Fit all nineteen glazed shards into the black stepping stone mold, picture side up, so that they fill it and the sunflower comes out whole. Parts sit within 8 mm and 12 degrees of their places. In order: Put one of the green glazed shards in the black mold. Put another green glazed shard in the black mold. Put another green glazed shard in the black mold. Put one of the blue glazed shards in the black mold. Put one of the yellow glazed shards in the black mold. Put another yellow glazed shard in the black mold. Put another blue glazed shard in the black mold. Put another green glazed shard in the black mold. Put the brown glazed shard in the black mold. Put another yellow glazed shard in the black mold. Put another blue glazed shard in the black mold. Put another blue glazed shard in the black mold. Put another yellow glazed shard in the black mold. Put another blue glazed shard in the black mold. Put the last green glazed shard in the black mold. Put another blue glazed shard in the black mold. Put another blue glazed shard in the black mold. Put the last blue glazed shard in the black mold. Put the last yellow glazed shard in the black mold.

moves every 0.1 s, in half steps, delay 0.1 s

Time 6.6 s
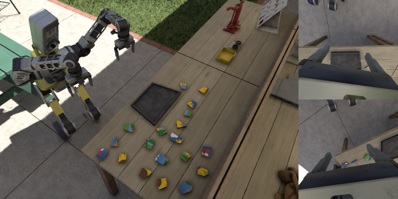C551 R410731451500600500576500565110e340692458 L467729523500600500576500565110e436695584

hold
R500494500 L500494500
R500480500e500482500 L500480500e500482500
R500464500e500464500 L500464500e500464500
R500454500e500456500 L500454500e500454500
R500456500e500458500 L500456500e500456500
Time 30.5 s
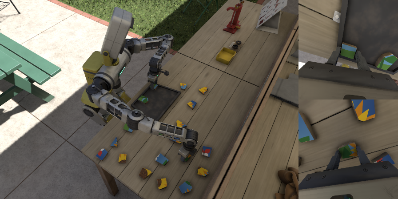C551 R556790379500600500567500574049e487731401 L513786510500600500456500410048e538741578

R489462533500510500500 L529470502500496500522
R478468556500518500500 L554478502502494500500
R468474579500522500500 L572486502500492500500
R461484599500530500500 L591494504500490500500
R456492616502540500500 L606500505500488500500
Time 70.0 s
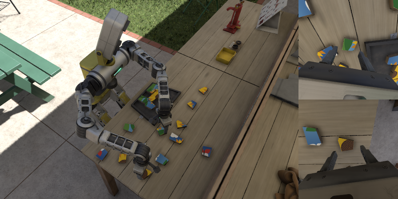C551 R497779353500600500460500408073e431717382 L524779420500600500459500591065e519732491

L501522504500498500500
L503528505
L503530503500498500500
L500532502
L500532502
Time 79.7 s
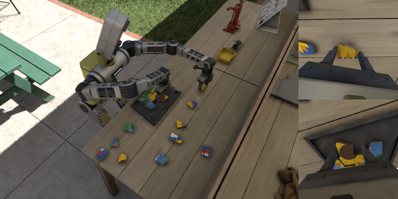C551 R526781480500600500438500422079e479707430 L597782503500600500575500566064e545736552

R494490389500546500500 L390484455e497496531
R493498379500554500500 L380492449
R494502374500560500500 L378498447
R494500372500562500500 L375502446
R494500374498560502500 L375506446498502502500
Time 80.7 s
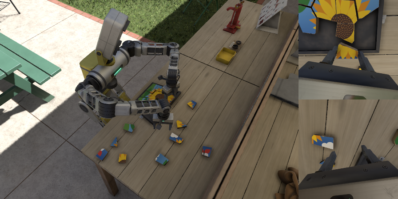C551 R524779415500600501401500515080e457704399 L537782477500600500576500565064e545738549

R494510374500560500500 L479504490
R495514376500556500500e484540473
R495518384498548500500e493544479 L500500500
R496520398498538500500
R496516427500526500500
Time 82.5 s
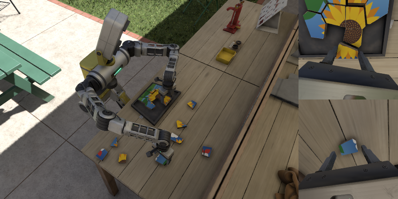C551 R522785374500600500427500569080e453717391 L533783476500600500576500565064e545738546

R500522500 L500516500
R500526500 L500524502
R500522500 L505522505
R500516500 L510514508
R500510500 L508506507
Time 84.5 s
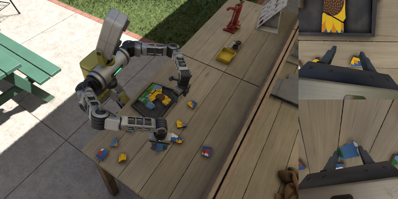C551 R518779390501600499401501510061e447712389 L559781475499600500573501568072e545737545

R477500591500412500500e492490500 L572518494
R477500591502412500500e496494501 L544512496500498498500
R475498592502412502500 L522506497
R477498591500412502500
R477500591500412500500
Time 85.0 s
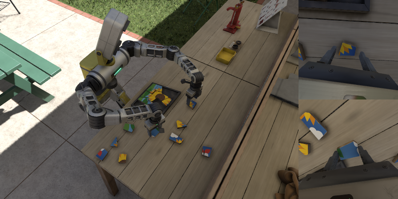C551 R512779414500600500425500434061e445710389 L576785474500600500571500570072e545736539

R477500591500412500500
R477500589500412500500
R477502589500410502500e531496520
R477506589500412502500e534496523
R478510587502414500500e536502525
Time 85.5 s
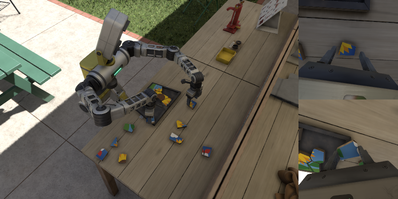C551 R505779438500600499498499400061e451709393 L576785474500600500571500570072e545736539

R481512572502418500500e536510523
R486512556500426500500e531510518
R490512539500446500500e521508512
R495508524502466500500
R498504511500484500500
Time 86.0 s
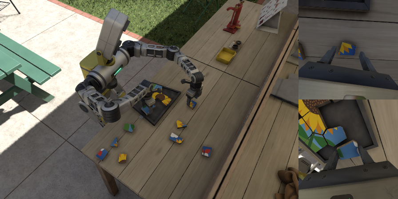C551 R501782456500600500562499422061e460711399 L576785474500600500571500570072e545736539

hold
hold
R500498498
hold
hold
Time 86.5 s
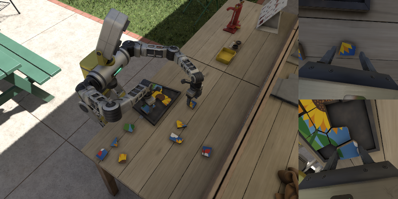C551 R501783457500600500568499427061e461711399 L576785474500600500571500570072e545736539

hold
R500500498
hold
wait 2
R500502500 L498508500500500500497
R498506502500498500500 L498514500
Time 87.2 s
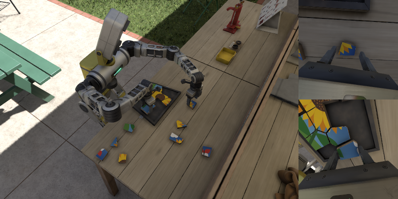C551 R500783457500600500568499426061e460711399 L576785474500600500571500570072e545736539

R498516502 L500522502
R498524500 L500524502
R495522503 L500522500
R491514506 L500516500
R493508506 L500510500
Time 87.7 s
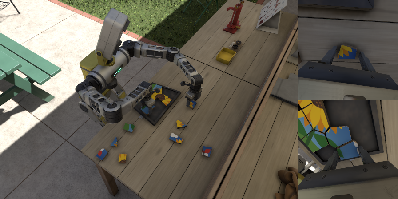C551 R500787457500600500568499427061e461713399 L576790474500600500571500570069e545739539

R498504500500500502510 L500506500500498500476
R500502500500500502505
hold
R500500500
R500496500 L500496500
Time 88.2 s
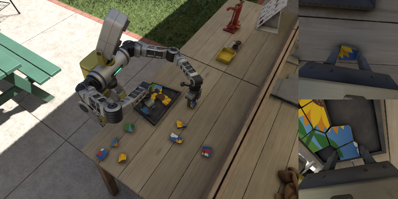C551 R499788458500600500568500427066e462714399 L576791474500600500571500571053e544740539

R500482500 L500480500
R499468496 L498462500500502500500
R495464485500504498500 L489456498500510500500
R487468468500508500503 L481460498500522500500
R476476438500514500500 L464466494500542500500
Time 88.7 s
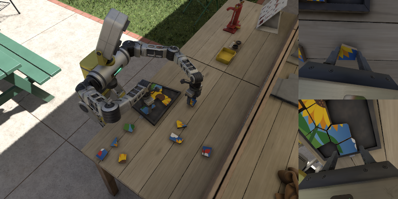C551 R498782456500600500567500426066e459711398 L574784474500600500574500567053e545737539

R468484411500522500500e414496447 L443474492500558500500e502486510
R459492390500530500500e398504445 L424484488502570500500e500490510
R455498383500534500500e388512449 L409492488502576500500e501496506
R454500377500536500500 L400498485500576502500
R454500377500538500500 L398502486500576502500
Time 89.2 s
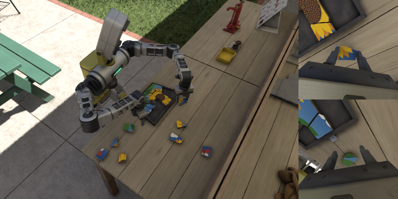C551 R489779429501600500547500412069e436712385 L556779471501600500599499514053e545735541

R454502377498538500500 L398506486500578500500
R454504377498538502500 L403510487500576500500
R454508377498538502500 L418510490500572502500
R456514377500538500500e427528502 L437512492500564502500
R458520386498532500500e435524504 L456510494500548500500
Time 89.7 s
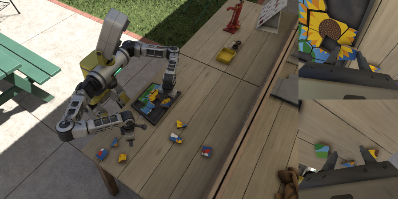C551 R477780396500600501513501401069e408721379 L531781468500600500585500447053e545737538

R463520400498524500500e458518505 L474508495500530500500
R473516426498516500500e474514504 L489504498
R486510454498510500500
R494506481 L500498500500500500500
R499502494
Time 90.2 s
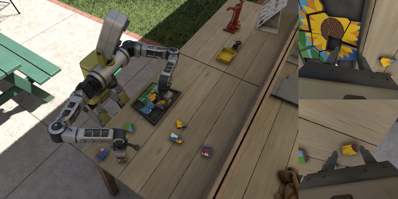C551 R469784376500600500496500400069e397725380 L526783467500600500573500432053e544738536

R500500500500500500500
L500500500
R500500500500500500497
R500506500 L500502502
R500512500 L501506504
R500518502 L501516504
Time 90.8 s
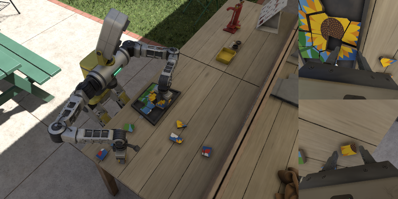C551 R469785376500600500496500400066e397726380 L526783467500600500573500432053e544738536

R500522502 L500522502500502500500
R500520500 L502522500
R500516500 L504516499
R500510500 L504508499
R500506500500500500477 L502502500500500500510
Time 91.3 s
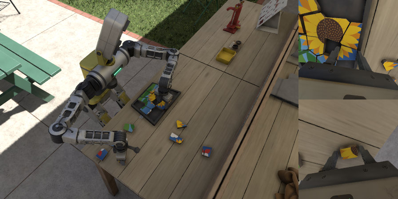C551 R469790376500600500496500400066e398727380 L527788467500600500573500431053e544740537

L502500500500500500505
hold
hold
R500496500 L498498500
R500480500 L498484500
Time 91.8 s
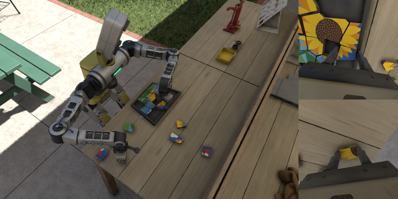C551 R469791376500600500496500400052e398727380 L527788467500600500573500431058e544741537

R500462502500498500500 L500468500500498500500e502476502
R507458515500492500500 L508464500500488500500
R515462531500484500500 L516470498500476500500
R528468559500470500500 L530478497500454500500
R539476582500454500500e544470496 L544484496500434500500
